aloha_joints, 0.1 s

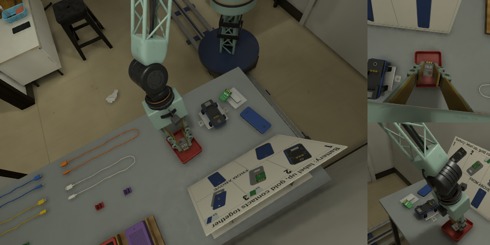R joints 6 61 81 31 30 -76, 1018 -17 807, 23 23 -94, 69 -72 -1, 32. Torso joints 166. Base. Camera 1228 150 1569, -35 -22 -91, -28 95 -13
[0.105, 1.066, 1.412, 0.547, 0.516, -1.325, 0.18, 0.166, 0.000, 0.000, 0.000]

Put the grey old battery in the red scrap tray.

[0.106, 1.078, 1.412, 0.562, 0.502, -1.341, 0.13, 0.166, 0.000, 0.000, 0.000]
